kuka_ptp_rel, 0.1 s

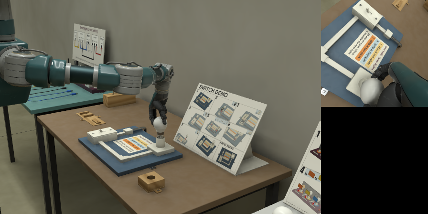R joints 81 28 -90 67 92 -78 -52, 614 -125 129, -1 -47 -88, 0 88 -47, 52, tips 15 12 124, 24 79 125, 6 78 125, -10 41 57, -22 41 52. Torso joints 777. Base. Camera -190 -1410 688, 51 81 -31, 85 -53 -1

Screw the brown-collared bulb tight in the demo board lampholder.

PTP_REL {A1 -0.10, A2 0.46, A3 0.13, A4 0.27, A5 -1.52, A6 0.88, A7 11.03}
GRIP(37.1)
